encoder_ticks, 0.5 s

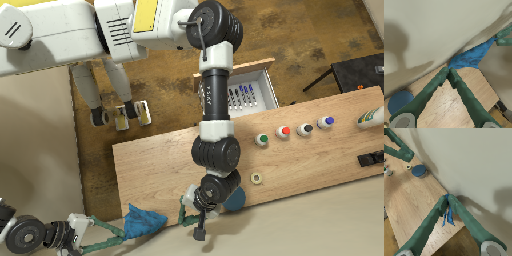R joints 141 3 -92 63 -51 12 -79, 759 133 524, 36 60 -71, 86 -52 0, 3. L joints -8 141 31 81 -23 42 -68, 756 343 527, 39 -46 -80, -66 -74 11, 0. Torso joints 335. Camera 629 394 1238, -21 5 -98, 22 97 0
3657,2084,999,2766,1465,2179,1152,3,1959,3653,2401,2971,1785,2520,1278,0,335

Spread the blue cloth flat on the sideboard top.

3657,2084,999,2766,1466,2179,1153,5,1959,3653,2401,2972,1785,2520,1279,5,335
